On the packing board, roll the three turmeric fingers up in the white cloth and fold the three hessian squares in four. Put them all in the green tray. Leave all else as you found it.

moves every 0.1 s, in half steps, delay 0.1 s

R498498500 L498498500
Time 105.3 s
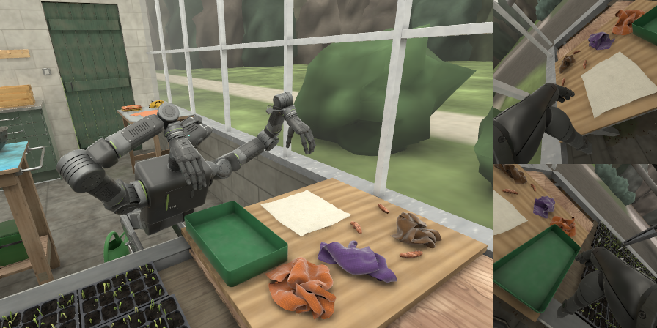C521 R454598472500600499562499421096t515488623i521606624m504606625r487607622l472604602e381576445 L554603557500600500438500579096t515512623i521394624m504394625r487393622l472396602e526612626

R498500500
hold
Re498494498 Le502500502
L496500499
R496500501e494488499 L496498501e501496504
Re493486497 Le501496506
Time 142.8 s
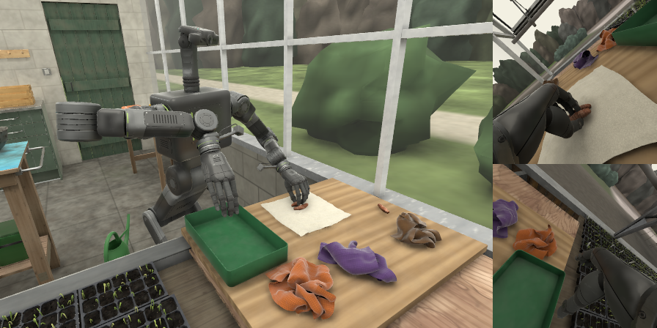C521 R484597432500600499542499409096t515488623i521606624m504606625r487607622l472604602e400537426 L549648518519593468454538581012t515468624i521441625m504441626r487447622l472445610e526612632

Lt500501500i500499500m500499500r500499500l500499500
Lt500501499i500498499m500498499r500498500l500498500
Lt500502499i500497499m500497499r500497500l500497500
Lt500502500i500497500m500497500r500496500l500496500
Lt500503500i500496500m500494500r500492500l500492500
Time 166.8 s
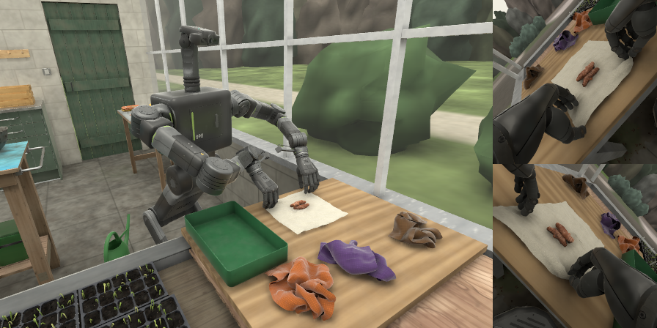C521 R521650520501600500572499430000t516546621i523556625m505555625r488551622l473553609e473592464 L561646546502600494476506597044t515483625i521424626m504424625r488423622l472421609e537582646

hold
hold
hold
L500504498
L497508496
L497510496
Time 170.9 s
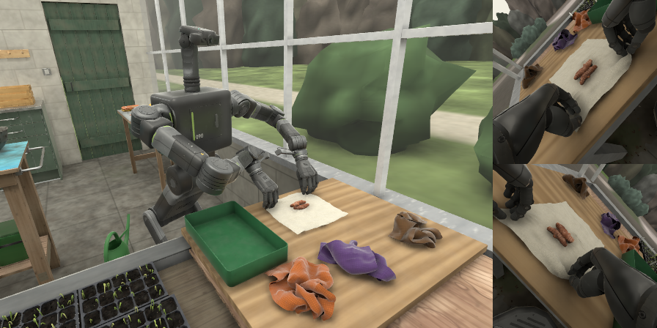C521 R521650520501600500572499430000t516546621i523556625m505555625r488551622l473553609e473592464 L561650546501600493476507597006t516462623i521442625m504440625r488443622l473441609e536585646

L500502498t500498501i500505500m500505500r500506500l500504500
Lt500497500i500505500m500505500r500506500l500504500
Lt499495500i500506500m500506500r500505499l500505500
Lt499494500i500505500m500505500l500505500
L500504498t500494500i500506499m500506500l500505500
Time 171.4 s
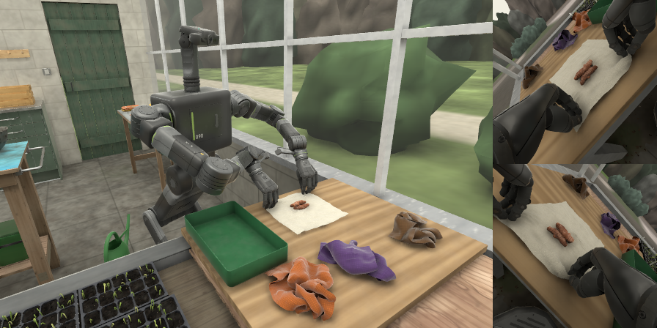C521 R521650520501600500572499430000t516546621i523556625m505555625r488551622l473553609e473592464 L561650546501600493476507597000t515459625i521448626m504447626r487452622l472448609e536585646

Lt500493499i500504499m500502500
Lt501483494i499511496m500504498
Lt503469486i497518492m501509495
Lt504463482i497521490m501511495
hold
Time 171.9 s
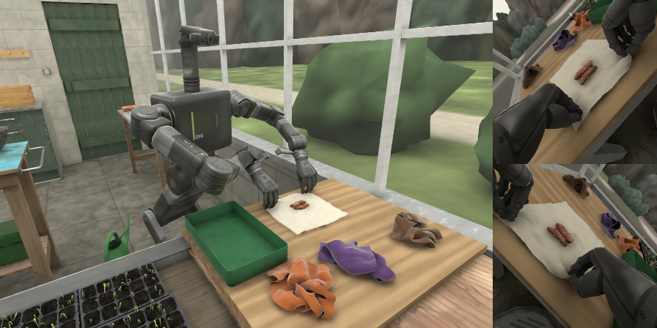C521 R521650520501600500572499430000t516546621i523556625m505555625r488551622l473553609e473592464 L560650546501600493476507597000t514455625i523450626m505451625r487453621l472452609e536585646

hold
Li497521490m499509495
hold
R498500502e497512505 L496504503
R497500505e493520507 L495504505
R493500507e494520509 L493502507
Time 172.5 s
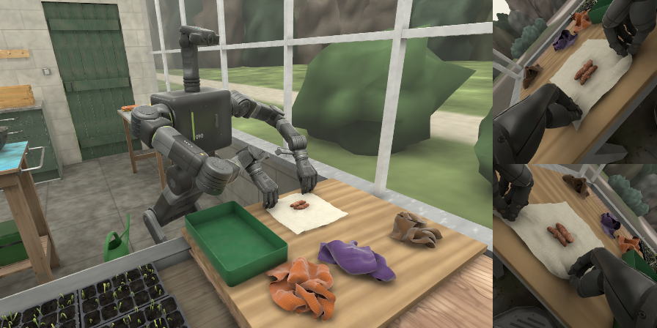C521 R520650520501600500572500431000t516546621i523556625m505555625r488551622l473553609e472594464 L561650546502600493476508597000t515454625i522449626m506452625r487453621l472452609e536584646

R493500507e494518509 L492502510
R494498509e494520511 L492502510
R494498509e494520511 L492502510
R494498509e494518511 L494502509
R496498509e494518511 L494502509
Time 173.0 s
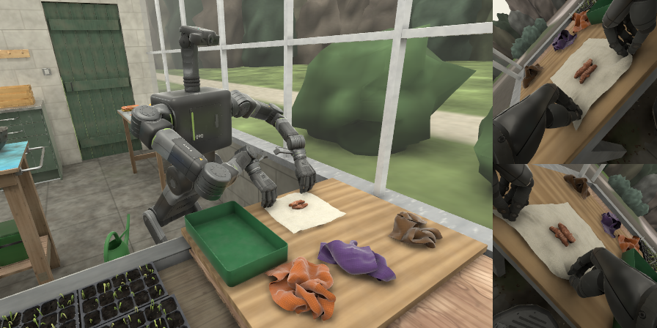C521 R519649523501600500572500430000t516547621i523556625m505555625r488551622l473553609e470599467 L559650549501600493476508597000t515454625i522449626m506452625r487453621l472452609e534582648

R494498509e494518511 L492502510
R493498507e494518511 L491502508
R497498505e492516510 L495502505
R498498502e493514507 L496502503
hold
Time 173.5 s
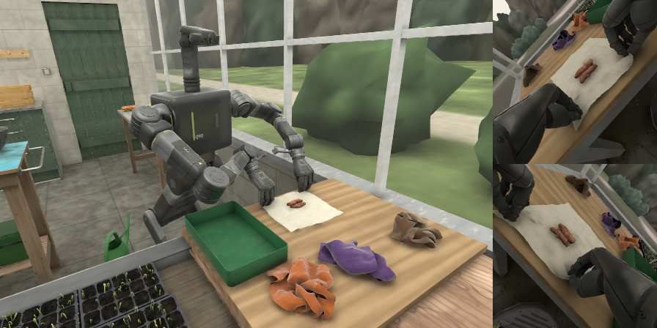C521 R518649525501600500572500430000t516547621i523556625m505555625r488551622l473553609e468604469 L558650551501600493476507597000t515454625i522449626m506452625r487453621l472452609e533581649

L498502500
hold
hold
R498500500 L496502501
R496500503 L496502503
R495498505 L495502505
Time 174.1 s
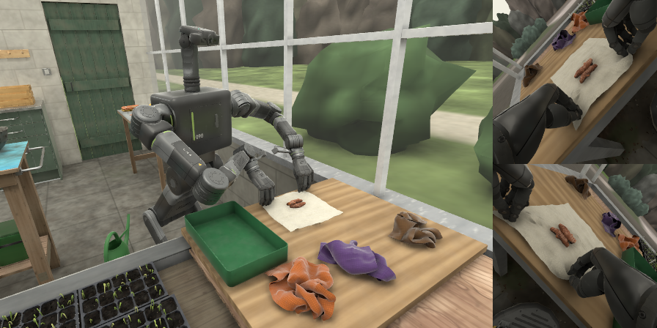C521 R517649525501600500572500430000t516547621i523556625m505555625r488551622l473553609e468604470 L558650551501600493476507597000t515454625i522449626m506452625r487453621l472452609e532581650

R495498505 L493502507
R495500505 L492502510
R495500507 L492502510
R495498507 L494502509
R495498507 L493502507
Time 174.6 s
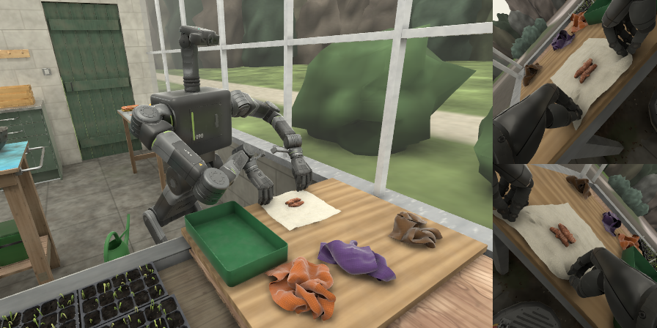C521 R516649527501600500572500430000t516547621i523556625m505555625r488551622l473553609e469605471 L556650554502600493476507597000t515454625i522449626m506452625r487453621l472452609e530580652

R495498507 L493502507
R495498507 L494502509
R495500507 L494502509
R495500507 L491502508
R495498505 L493502507
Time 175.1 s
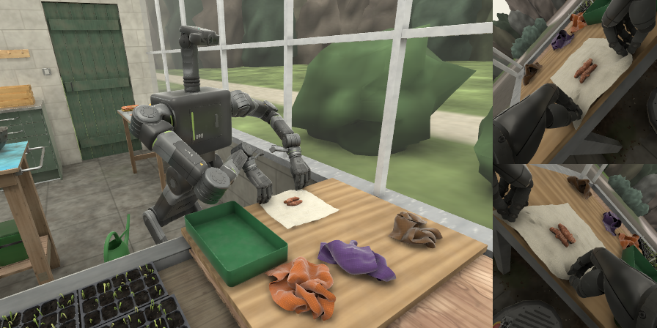C521 R515649530501600500572500430000t516547621i523556625m505555625r488551622l473553609e469605473 L555650556502600493476507597000t515454625i522449626m506452625r487453621l472452609e527580653

R495498505 L493500507
R495500505 L495500505
L496502503
R498498500
L498500500
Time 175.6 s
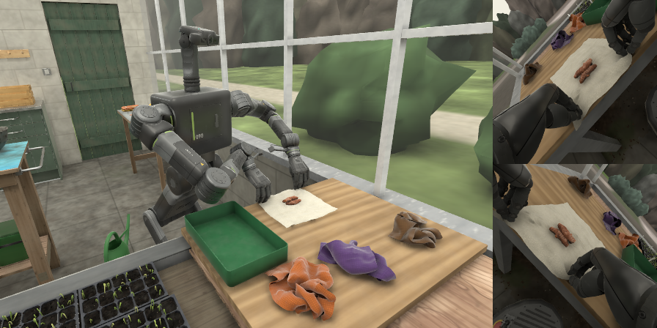C521 R514649531501600500572500430000t516547621i523556625m505555625r488551622l473553609e469606474 L554650558501600493476507597000t515454625i522449626m506452625r487453621l472452609e526579654

hold
hold
hold
L500496498t504472486i497517492m499507495r500498501l500497501
L500492498t501493496i499502498m498495499r500492501l498489502
L499484496t500517500i499484500m499483500r499481501l499478501
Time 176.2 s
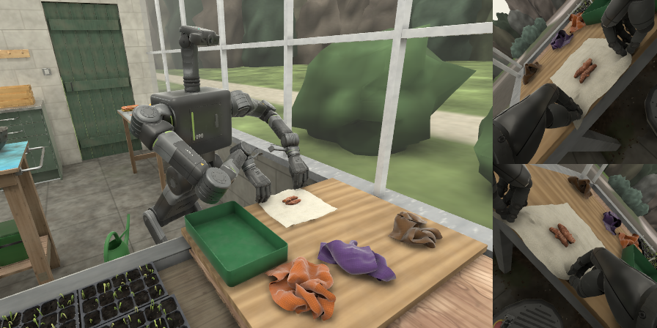C521 R514649531501600500572500430000t516547621i523556625m505555625r488551622l473553609e469606474 L554649558501600493476507597000t516453624i523448626m506450625r487450622l471447610e525579655

R500500498 L500480498t500526501i498479500m499480501r500479500l500480500e489506504
L498484500495498497500t500522501i501482500m499481501e469516510
L498490502489496494500t500515500i499490499m499489500r501491499l502493499e452524514
L498494502482496491500r500494500l501495499e440530514
L498496502480496492500r500496500e433536511
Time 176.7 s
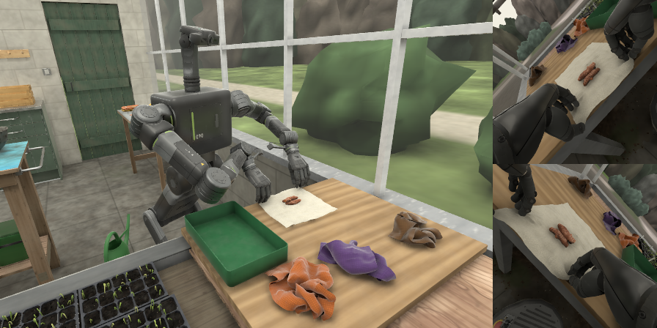C521 R514649531501600500572500430000t516547621i523556625m505555625r488551622l473553609e469606474 L554646558505599485475516595038t515479625i521426625m504426626r488427622l472425610e516584657

L499498504480494490500e430534508
L501498504480494490500e432530505
L499500504480494490500e437524502
L498500502480494490500e443522499
L498502502480494490500e438526496
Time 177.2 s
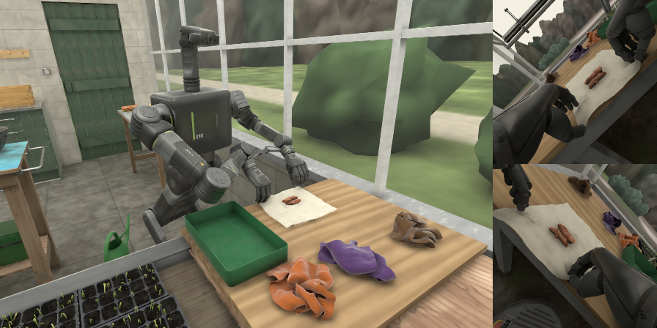C521 R514649531501600500572500430000t516547621i523556625m505555625r488551622l473553609e469606474 L554646559516593467472536589040t515481625i521426625m504426626r487425622l472424609e498592658

L498500502480494490500e434534486
L500500502480494490500
L501500504480496490500
L499500504480496490500
L498500502478494490500
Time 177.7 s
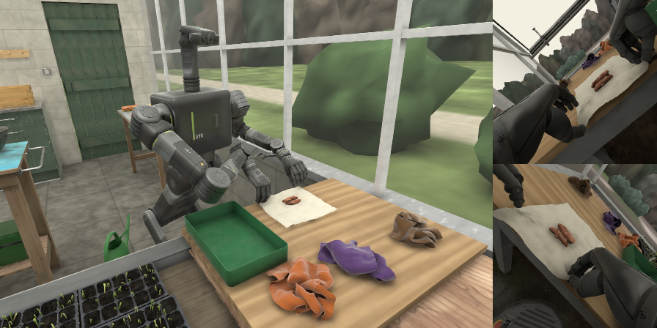C521 R514649531501600500572500430000t516547621i523556625m505555625r488551622l473553609e469606474 L554646561526583451472556578040t515481625i521426625m504426626r488425622l472424609e479603651

L498502502480494490500
L500502502480496490500
L500500500484496493500
L500500500491498496500
hold
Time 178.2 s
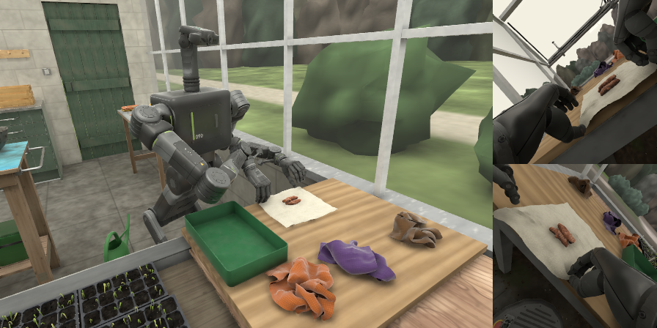C521 R514649531501600500572500430000t516547621i523556625m505555625r488551622l473553609e469606474 L554646561535571439474570567040t515481625i521426625m504426626r488425622l472424609e465614638

L500498498500500498500
hold
L502498498500500500500
L502500498
L500504498
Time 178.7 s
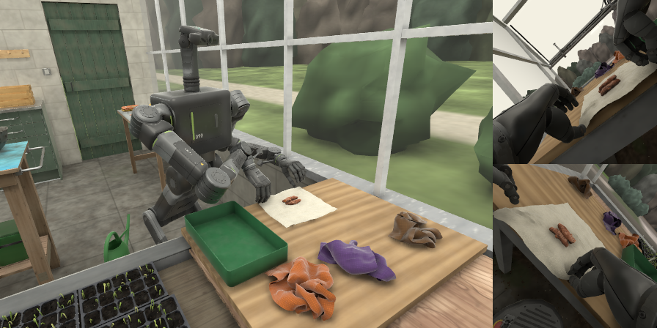C521 R514649531501600500572500430000t516547621i523556625m505555625r488551622l473553609e469606474 L554646561535571439474570566040t515481625i521426625m504426626r488425622l472424609e465614638

L500510498
L500516498
L500520498
L500522498
L501522496
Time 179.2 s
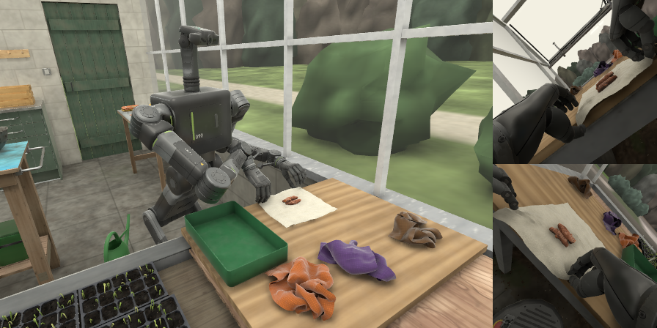C521 R514649531501600500572500430000t516547621i523556625m505555625r488551622l473553609e469606474 L554650561535571439474570566040t515481625i521426625m504426626r488425622l472424609e464616635

L504518489
L507512484
L509506484
L506502489
L503500493
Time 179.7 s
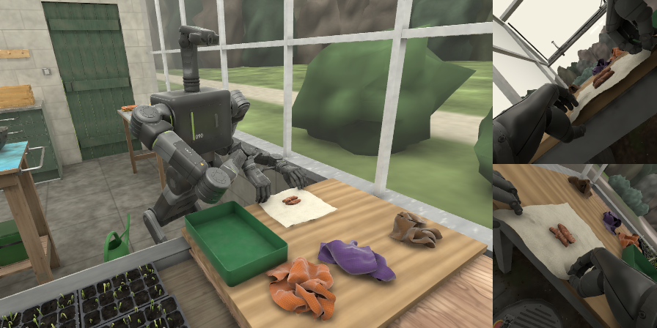C521 R514649531501600500572500430000t516547621i523556625m505555625r488551622l473553609e469606474 L556654558535571439474570566040t515481625i521426625m504426626r488425622l472424609e467619633

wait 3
L499500496
hold
L501498496
L503498493
L504498491e509500504
L504498491
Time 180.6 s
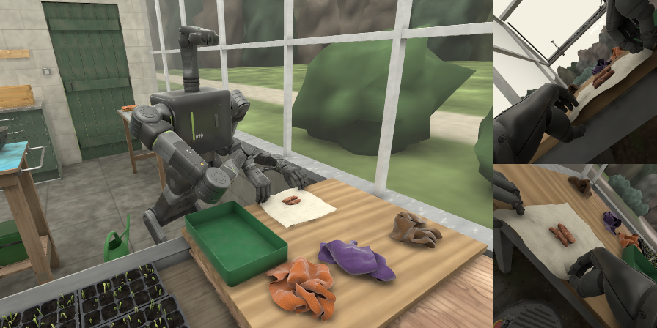C521 R514649531501600500572500430000t516547621i523556625m505555625r488551622l473553609e469606474 L556654557535571439474570566040t515481625i521426625m504426626r488425622l472424609e468619633

L503498493
L502498491
L502498491
L502498491
L500498498t500499500
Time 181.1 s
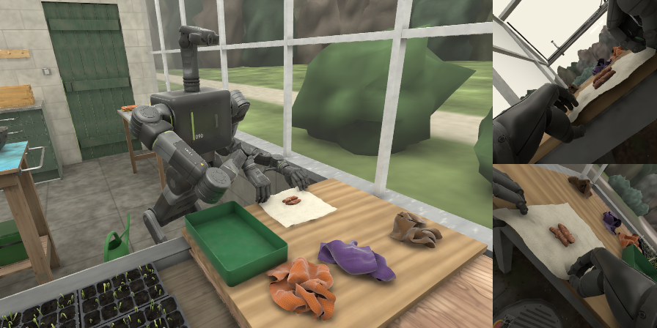C521 R514649531501600500572500430000t516547621i523556625m505555625r488551622l473553609e469606474 L557654556535571439474570566041t515482625i521426625m504426626r488425622l472424609e469619633

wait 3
Lt500498500
hold
Lt499498499
L500496498
L500492500
L500486500498500500500
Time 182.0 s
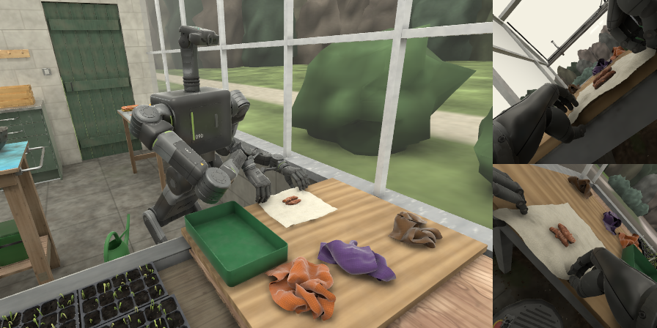C521 R514649531501600500572500430000t516547621i523556625m505555625r488551622l473553609e469606474 L557653556535571439474570566040t515480624i521426625m504426626r488425622l472424609e468619634

L500484500500500502500
L502486500505500503500t500500501
L502490498511500504500t501501501
L501492494516502507500
L502492491518502511500
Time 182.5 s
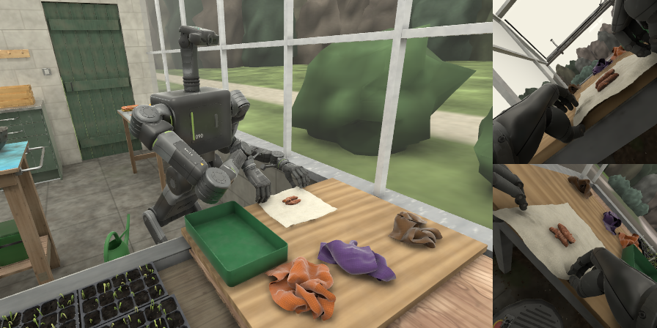C521 R514649531501600500572500430000t516547621i523556625m505555625r488551622l473553609e469606474 L557650557533575442472566570040t515480625i521426625m504426626r488425622l472424609e473614640

L505494493521502512500
L502494491522502510500
L500494490520502510500e580444545
L500492490520502510500e552474518
L502494489520502510500
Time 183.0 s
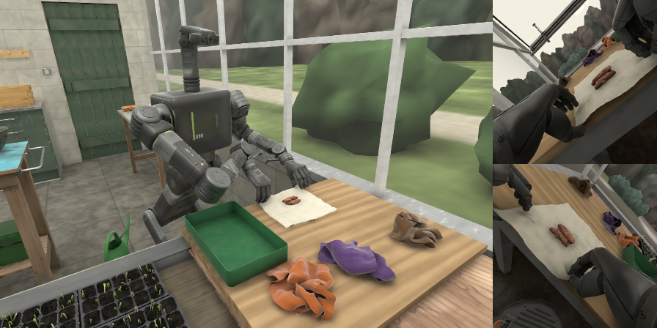C521 R514649531501600500572500430000t516547621i523556625m505555625r488551622l473553609e469606474 L557650556523587457468548582040t515481625i521426625m504426626r488425622l472424609e492602653

L504494491520500510500
L503496495516500509500
L501496496509500506500
L501498496504500501500
hold
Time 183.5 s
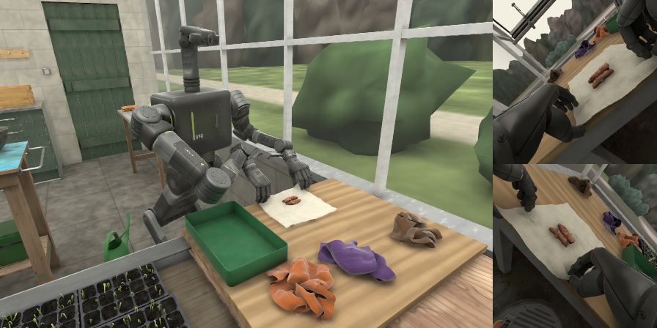C521 R514649531501600500572500430000t516547621i523556625m505555625r488551622l473553609e469606474 L558649555516594469466534587040t515481625i521426625m504426626r488425622l472424609e495605651

L500498498
hold
hold
L500500500502500502500
L498502502505500503500t500496500i500502501m500504500r500504500l500503500
L498500502507500503500t500490500i500508501m500509500r500509500l500508500
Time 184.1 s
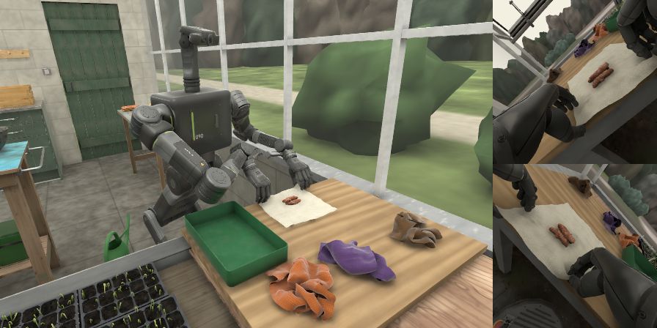C521 R514649531501600500572500430000t516547621i523556625m505555625r488551622l473553609e469606474 L558649556516594471465533588038t515480625i521426625m504427626r488426622l472424609e495605651

L498500502507500503500t500489500i500512500m500511500r500511500l500511500
L498500502507500503500t500490498i500506499m500503499r500506500l500507500
L498500502507500503500t500499500i500504500m500502500l500502500
L498500502505500503500t500497499i500504499m500502499r500505500l500504500
L498500502505500503500t501487496i500509498m500506499r500506500l500506500
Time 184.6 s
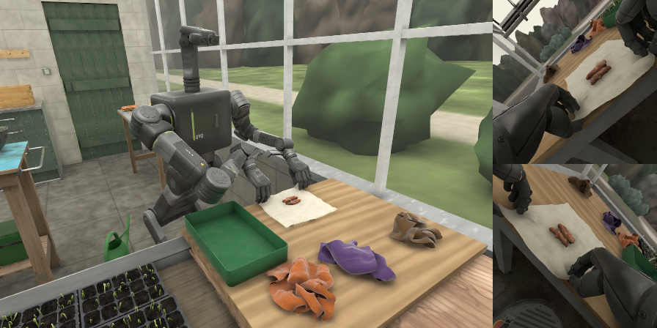C521 R514649531501600500572500430000t516547621i523556625m505555625r488551622l473553609e469606474 L557650557513596476465527590018t515469624i521437625m504436625r487436622l472435609e496604651

Lt500499500i500502500m500501500r500502500l501502500
Lt500493498i500504499m500502500r500503500l501503500
Lt499507502i500496501m500499501r500497500l500497500
hold
hold
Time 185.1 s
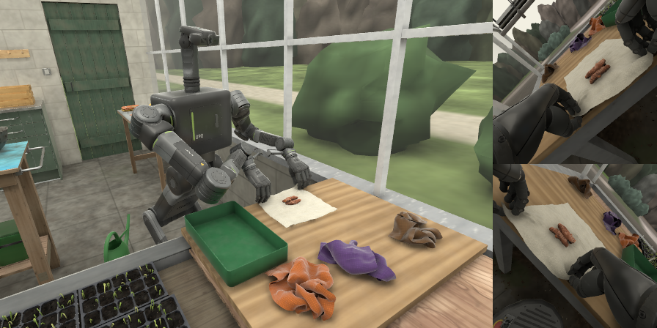C521 R514649531501600500572500430000t516547621i523556625m505555625r488551622l473553609e469606474 L557650557512597478464525590012t515466624i521439625m504438625r487438622l472436609e497604651

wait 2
L498500498
hold
L495500497
Lt500498500i500503500m500503500r500504500l500504500
L498500498t500496500i500505500m500505500r500506500l500506500
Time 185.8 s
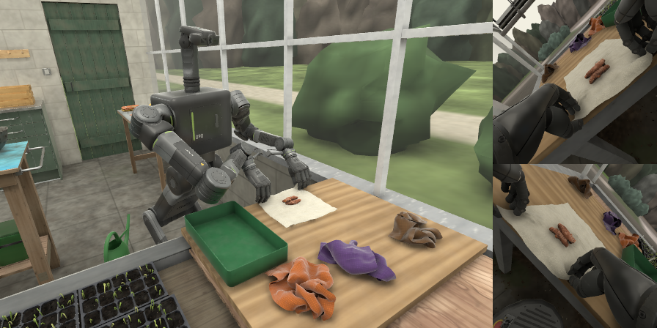C521 R514649531501600500572500430000t516547621i523556625m505555625r488551622l473553609e469606474 L556650557512597478464525590015t515469624i521438625m504438625r487437622l472436609e496604651

Lt500496500i500505500m500505500r500506500l501506500
Lt500496500i500505500m500506500r500506500l501506500
Lt500496500i500505500m500505500r500506500l500506500
Lt500496500i500505500m500506500r500506500l500506500
Lt500496500i500506499m500506499r500506499l500506500
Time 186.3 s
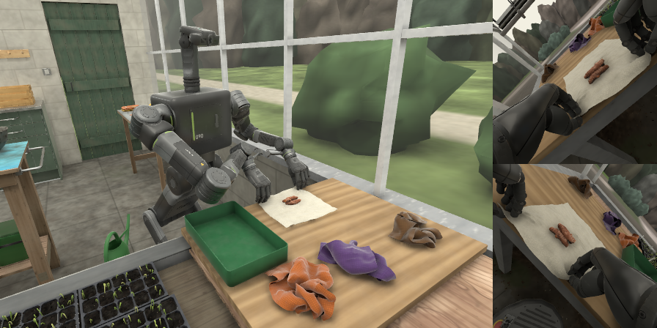C521 R514649531501600500572500430000t516547621i523556625m505555625r488551622l473553609e469606474 L556650558512597478464525590001t515463624i521446626m504447626r487447622l472446610e496604651

Lt500496500i500506499m500506499r500505499
Lt500495500
Lt500494500i500505499m500503500
Li500503499m500501500
Lt501485495i499509497m501505498
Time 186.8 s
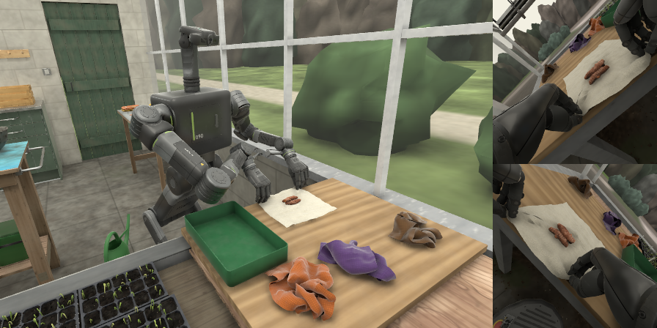C521 R514649531501600500572500430000t516547621i523556625m505555625r488551622l473553609e469606474 L556650558512597477464526590000t515461626i522449626m504451626r487453621l472451610e496604651

Lt503472488i498516494m501508496
Lt504464481i497521490m501511494
hold
hold
hold
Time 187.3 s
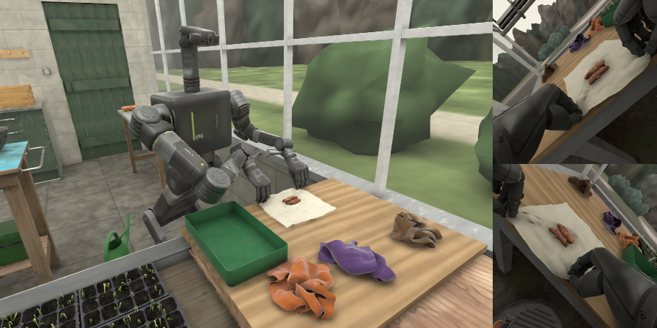C521 R514649531501600500572500430000t516547621i523556625m505555625r488551622l473553609e469606474 L556650558512597478464525590000t515459625i522449626m505452626r487453621l472451610e496604651

hold
R501494496 L501496496504502501500
R501490494502500502500 L503490495507502503500
R502486491 L505480493509504504500
R502482489503500504500 L504474491511506504500
R504478487505500503500 L506474487513508506500
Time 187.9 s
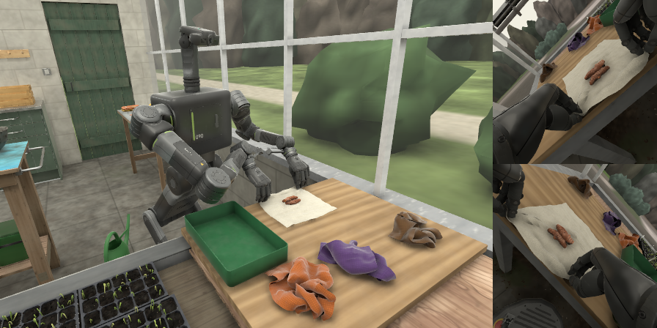C521 R514647530500600501572501430000t516547621i523556625m505555625r488551622l473553609e470605472 L557647557510598482466520592000t515459625i522449626m505452626r487453621l472451610e502603651

R505480485505500503500 L509476486516506507500
R505482485507500505500 L511478484516504507500
R505484483509500504500 L511478482514504508500
R507484482509500504500 L511480482514504508500
R507486482509500506500e499484482 L511480482514504508500
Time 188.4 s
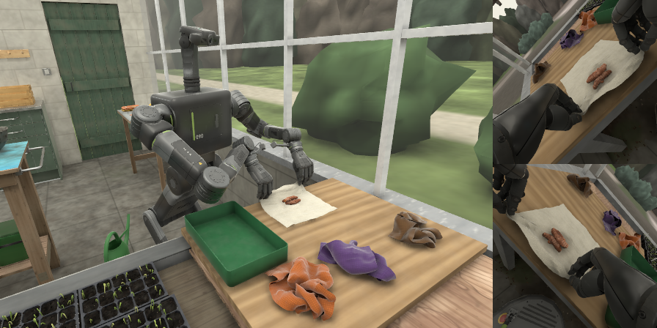C521 R516642527496600508572508431000t516547621i523556625m505555625r488551622l473553609e469602468 L559641554503600495470505595000t515459625i522448626m505452626r487453621l472451610e519600648

R507486482509500504500e502478479 L510482480514504508500
R508486480509500504500e500478478 L512484479514504508500
R508490478509500506500e498480478 L512486477514504509500
R508492480511500506500e497480476 L514488477516502509500
R508494480511500506500e495482476 L513492475516500507500
